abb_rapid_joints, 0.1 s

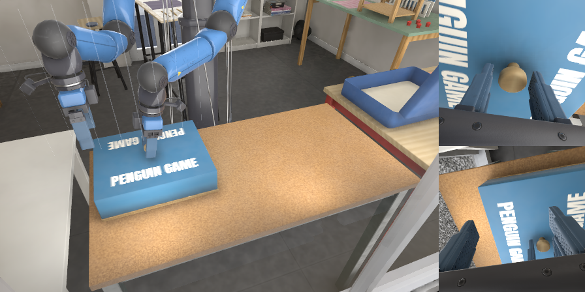R joints 7 30 84 3 -108 -113, 621 -273 231, 11 4 -99, -95 -28 -12, 94. L joints -36 35 55 7 -81 -37, 542 -153 114, 6 -19 -98, 95 31 0, 48. Torso joints 765. Base. Camera 1199 24 655, -77 4 -64, 5 100 0
T_ROB_R: MoveAbsJ [7.3,30.4,84.2,3.2,-108.4,-112.8], vmax, fine, tool0;
T_ROB_R: g_MoveTo 93.5;
T_ROB_L: MoveAbsJ [-36.0,34.7,54.9,7.0,-80.5,-36.8], vmax, fine, tool0;
T_ROB_L: g_MoveTo 48.1;
Set_torso [764.9];
Set_base [0.0,0.0,0.0];

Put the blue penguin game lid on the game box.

T_ROB_R: MoveAbsJ [7.2,30.3,84.4,3.1,-108.5,-112.7], vmax, fine, tool0;
T_ROB_L: MoveAbsJ [-35.9,34.3,57.0,7.1,-82.1,-36.7], vmax, fine, tool0;
T_ROB_L: g_MoveTo 70.1;
Set_base [-0.2,0.0,0.0];
